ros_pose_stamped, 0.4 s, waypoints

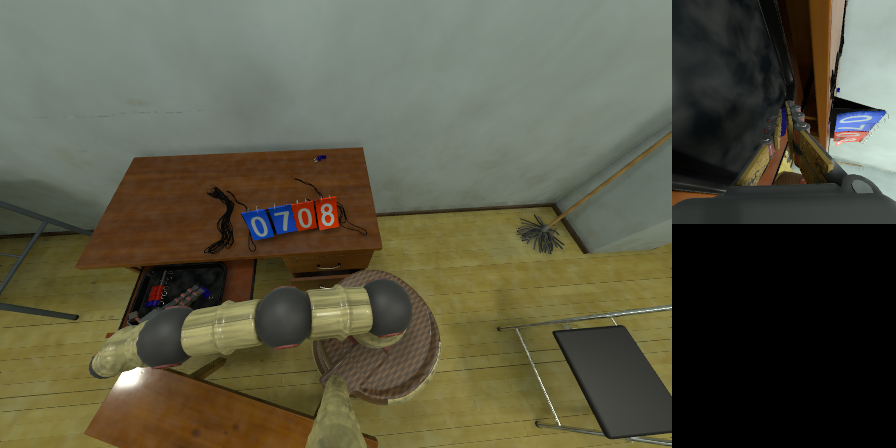R 524 441 57, 37 -82 -44, 18 -40 90, 6. Base. Camera 29 159 937, 39 -32 -86, -63 -78 1
pose: {position: {x: 0.5237, y: 0.4408, z: 0.0569}, orientation: {x: 0.830, y: 0.180, z: 0.114, w: 0.516}}
gripper: {position: 0.0064}
base: {forward: 0.0000, left: 0.0000, turn_left: 0.000}

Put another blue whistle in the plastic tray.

pose: {position: {x: 0.5304, y: 0.4440, z: 0.0303}, orientation: {x: 0.827, y: 0.186, z: 0.115, w: 0.517}}
gripper: {position: 0.0125}
base: {forward: 0.0001, left: 0.0000, turn_left: 0.000}
